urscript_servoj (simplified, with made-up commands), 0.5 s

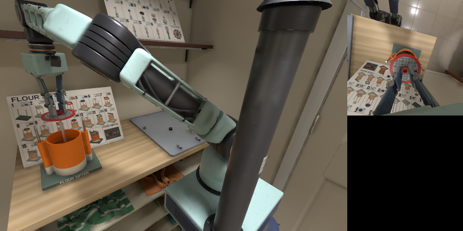R joints -71 53 -79 63 53 98 -19, 491 350 272, 0 0 -100, -48 87 0, 21. Torso joints 345. Base. Camera -167 374 499, 70 -59 -40, -63 -78 6
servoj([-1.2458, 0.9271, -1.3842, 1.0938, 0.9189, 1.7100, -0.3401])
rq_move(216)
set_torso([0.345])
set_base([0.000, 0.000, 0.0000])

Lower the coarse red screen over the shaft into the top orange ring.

servoj([-1.2508, 0.9330, -1.3785, 1.1141, 0.9189, 1.6906, -0.3480])
rq_move(255)
